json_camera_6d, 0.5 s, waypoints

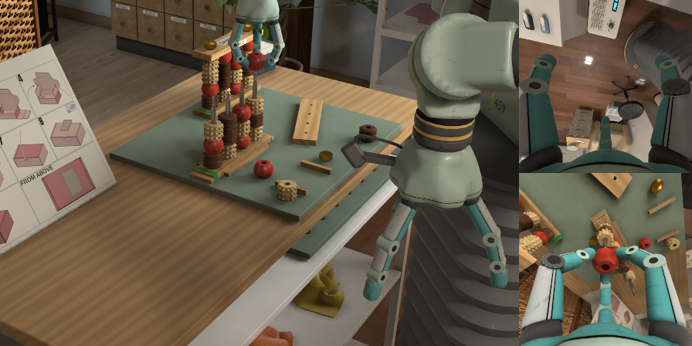R -7 -236 1720, -3 88 48, -3 48 -88, 33, tips 0 -25 145, 21 12 146, -21 12 145. L 181 97 917, -3 88 48, -19 -47 86, 142, tips 0 82 147, 71 -41 147, -71 -41 147. Base. Camera 826, 3 -88 -48
{"right": {"position": [-0.007, -0.236, 1.720], "rotation": [0.999, 0.043, -0.009, -0.029, 0.477, -0.878], "gripper": 0.033, "thumb": [0.000, -0.025, 0.145], "index": [0.021, 0.012, 0.146], "middle": [-0.021, 0.012, 0.145]}, "left": {"position": [0.181, 0.097, 0.917], "rotation": [-0.981, 0.064, -0.184, -0.193, -0.473, 0.860], "gripper": 0.142, "thumb": [0.000, 0.082, 0.147], "index": [0.071, -0.041, 0.147], "middle": [-0.071, -0.041, 0.147]}, "base": [0.000, 0.000, 0.000]}

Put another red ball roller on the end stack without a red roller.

{"right": {"position": [-0.009, -0.187, 1.746], "rotation": [0.999, 0.045, -0.009, -0.029, 0.478, -0.878], "gripper": 0.018, "thumb": [0.000, -0.007, 0.138], "index": [0.000, 0.000, 0.134], "middle": [0.000, 0.000, 0.134]}, "left": {"position": [0.181, 0.097, 0.917], "rotation": [-0.981, 0.063, -0.185, -0.193, -0.474, 0.859], "gripper": 0.142, "thumb": [0.000, 0.082, 0.147], "index": [0.071, -0.041, 0.147], "middle": [-0.071, -0.041, 0.147]}, "base": [0.000, 0.000, 0.000]}
